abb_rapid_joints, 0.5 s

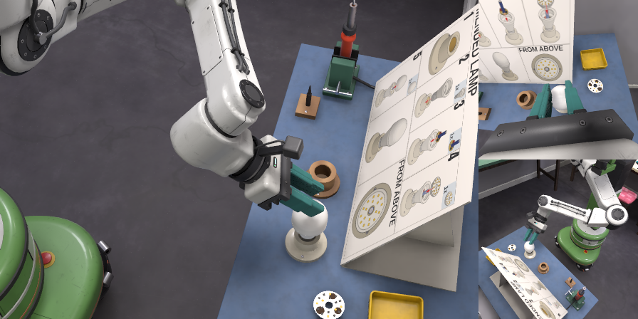R joints -81 72 110 138 -17 -80 100, 732 88 147, 71 19 -68, 26 -97 0, 28. Torso joints 485. Camera 823 -537 1126, -19 55 -82, 95 32 0
MoveAbsJ [-80.7,72.0,110.1,138.3,-17.0,-80.0,100.3], vmax, fine, tool0;
g_MoveTo 28.0;
Set_torso [484.6];

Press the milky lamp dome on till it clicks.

MoveAbsJ [-77.9,78.4,96.2,138.2,-39.6,-84.3,104.1], vmax, fine, tool0;
g_MoveTo 68.0;
